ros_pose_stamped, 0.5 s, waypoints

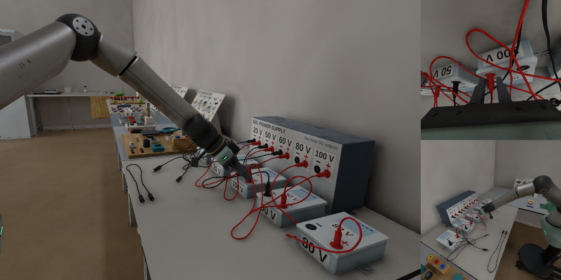R 751 36 74, 62 -37 -69, 51 86 0, 22. Base. Camera 236 -508 375, 55 80 -25, 83 -56 3
pose: {position: {x: 0.7514, y: 0.0357, z: 0.0737}, orientation: {x: 0.244, y: 0.886, z: -0.104, w: 0.380}}
gripper: {position: 0.0223}
base: {forward: 0.0000, left: 0.0000, turn_left: 0.000}

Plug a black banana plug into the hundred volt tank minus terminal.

pose: {position: {x: 0.7453, y: 0.0403, z: 0.0809}, orientation: {x: 0.241, y: 0.887, z: -0.104, w: 0.380}}
gripper: {position: 0.0186}
